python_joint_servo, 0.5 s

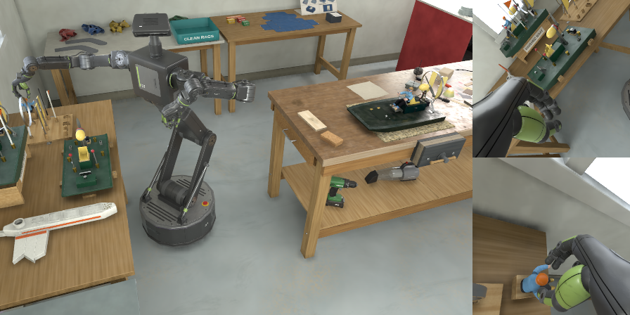R joints 23 74 -5 73 45 -76 47, 432 -701 147, 2 2 -100, 47 -88 -1, 38, tips 15 20 124, 24 73 125, 7 73 125, -10 41 66, -21 39 60. L joints 77 103 -52 120 127 -79 -33, 297 358 294, 0 -1 -100, -57 82 0, 5, tips 15 -37 125, 24 -57 126, 6 -57 125, -10 -40 66, -21 -39 60. Torso joints 459. Base. Camera 1278 1401 1231, -64 -45 -62, -58 81 1
right.servo_j([0.404, 1.291, -0.086, 1.267, 0.779, -1.332, 0.822])
right.gripper.move(0.038)
right.move_thumb(0.015, 0.020, 0.124)
right.move_index(0.024, 0.073, 0.125)
right.move_middle(0.007, 0.073, 0.125)
right.move_ring(-0.010, 0.041, 0.066)
right.move_little(-0.021, 0.039, 0.060)
left.servo_j([1.348, 1.799, -0.910, 2.090, 2.213, -1.384, -0.578])
left.gripper.move(0.005)
left.move_thumb(0.015, -0.037, 0.125)
left.move_index(0.024, -0.057, 0.126)
left.move_middle(0.006, -0.057, 0.125)
left.move_ring(-0.010, -0.040, 0.066)
left.move_little(-0.021, -0.039, 0.060)
torso.move(0.459)
base.move(0.000, 0.000, 0.000)

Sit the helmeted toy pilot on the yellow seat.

right.servo_j([0.355, 1.268, -0.082, 1.262, 0.759, -1.290, 0.854])
right.gripper.move(0.024)
right.move_thumb(0.015, 0.027, 0.124)
right.move_index(0.024, 0.066, 0.125)
right.move_middle(0.007, 0.064, 0.125)
right.move_ring(-0.010, 0.041, 0.067)
left.gripper.move(0.006)
left.move_thumb(0.015, -0.036, 0.125)
left.move_little(-0.021, -0.040, 0.059)
